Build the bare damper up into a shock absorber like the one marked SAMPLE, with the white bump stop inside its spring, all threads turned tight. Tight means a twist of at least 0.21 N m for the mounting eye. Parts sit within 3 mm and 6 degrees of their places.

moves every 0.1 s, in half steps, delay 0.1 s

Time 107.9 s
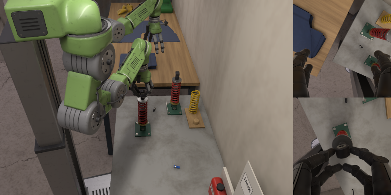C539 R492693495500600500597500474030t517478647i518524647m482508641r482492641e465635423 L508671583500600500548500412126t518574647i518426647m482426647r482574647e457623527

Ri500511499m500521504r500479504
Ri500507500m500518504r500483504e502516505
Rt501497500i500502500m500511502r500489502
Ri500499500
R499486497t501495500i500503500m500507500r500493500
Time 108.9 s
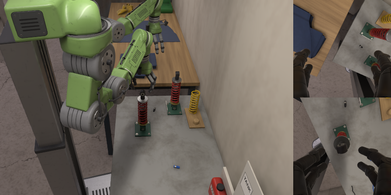C539 R494681499500600501597500474069t518458647i518542647m482542646r482458646e466633426 L508671583500600500548500412126t518574647i518426647m482426647r482574647e457623527

R534430575
R528444559
R516464535
Re510516523
hold
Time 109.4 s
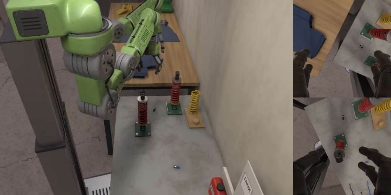C539 R501667515499600499597500474069t518457647i518542646m482543646r482457646e473621444 L508671583500600500548500412126t518574647i518426647m482426647r482574647e457623527

hold
R499498497
hold
hold
hold
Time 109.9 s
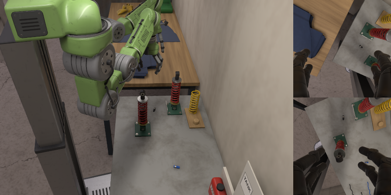C539 R501667514500600499597500474069t518457647i518542646m482543646r482457646e474622444 L508671583500600500548500412126t518574647i518426647m482426647r482574647e457623527

hold
hold
hold
hold
hold
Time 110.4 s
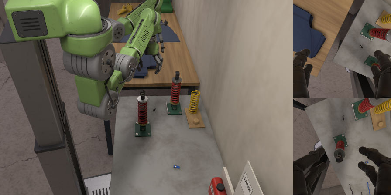C539 R501667514500600499597500474069t518457647i518542646m482543646r482457646e473622444 L508671583500600500548500412126t518574647i518426647m482426647r482574647e457623527

hold
hold
hold
hold
hold
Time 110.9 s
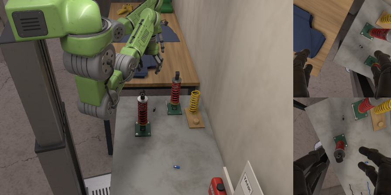C539 R501667514500600499597500474069t518457647i518542646m482543646r482457646e474622444 L508671583500600500548500412126t518574647i518426647m482426647r482574647e457623527

done
